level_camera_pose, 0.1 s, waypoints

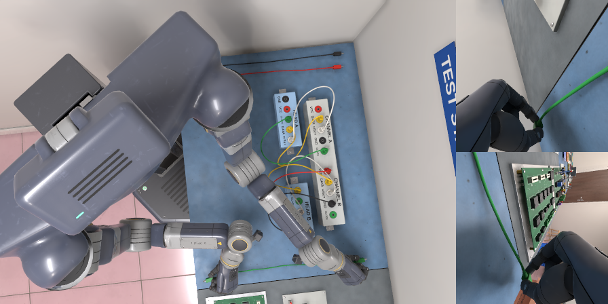R -46 1157 -272, -62 74 -24, 35 -1 -94, 1, tips 15 35 124, 17 57 125, 7 45 63, -10 43 56, -22 42 51. L 406 1161 -222, 68 69 25, -34 0 94, 1, tips 15 -35 124, 17 -57 126, 7 -45 63, -11 -43 56, -22 -42 51. Base. Camera 2012, 0 99 11, 100 0 0
R488789182438574476535499406001t500500500i500500500m500500500r500500500l500500500 L602790195568569525466500594001t500500500i500500500m500500500r500500500l500500500 B500500500

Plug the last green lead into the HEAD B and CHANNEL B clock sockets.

R490777183450581470549497413001t501507498i500494498m500500501r500501500l501499501 L600776196554580527457499590000t502485495i502516494 B500500499
